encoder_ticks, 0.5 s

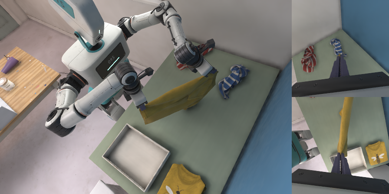R joints 119 30 -90 91 -64 104 3, 432 -123 302, 0 0 -100, 88 -47 0, 3. L joints 118 11 -107 61 84 -103 -77, 615 207 304, 29 51 -81, 88 -47 1, 3. Torso joints 300. Base. Camera 770 -321 1004, -43 30 -85, 80 57 -20
3405,2387,1027,3087,1325,3228,2081,3,3390,2170,826,2741,3008,870,1175,3,300,0,0,2048

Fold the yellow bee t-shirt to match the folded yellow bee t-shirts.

3476,2305,935,2864,1357,3251,1748,2,3486,2158,724,2707,3147,790,1269,0,300,0,0,2048
